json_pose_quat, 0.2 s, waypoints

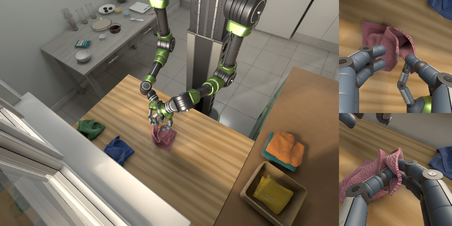R 491 -4 904, 82 49 -30, 56 -80 22, 0, tips 0 -7 146, 12 4 147, -12 5 147. L 502 58 966, 33 -12 -94, 21 -96 20, 28, tips 0 23 146, 12 -22 147, -12 -22 147. Base. Camera 820 407 1833, -40 -35 -85, -57 82 -7
{"right": {"position": [0.491, -0.004, 0.904], "rotation": [0.090, -0.747, -0.307, -0.583], "gripper": 0.000, "thumb": [0.000, -0.007, 0.146], "index": [0.012, 0.004, 0.147], "middle": [-0.012, 0.005, 0.147]}, "left": {"position": [0.502, 0.058, 0.966], "rotation": [0.082, 0.976, 0.122, 0.158], "gripper": 0.028, "thumb": [0.000, 0.023, 0.146], "index": [0.012, -0.022, 0.147], "middle": [-0.012, -0.022, 0.147]}, "base": [0.000, 0.000, 0.000]}

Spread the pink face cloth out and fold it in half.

{"right": {"thumb": [0.000, 0.018, 0.132], "index": [0.012, -0.015, 0.137], "middle": [-0.012, -0.015, 0.137]}, "left": {"position": [0.503, 0.056, 0.941], "rotation": [0.085, 0.976, 0.150, 0.131], "index": [0.012, -0.021, 0.147], "middle": [-0.012, -0.021, 0.147]}}
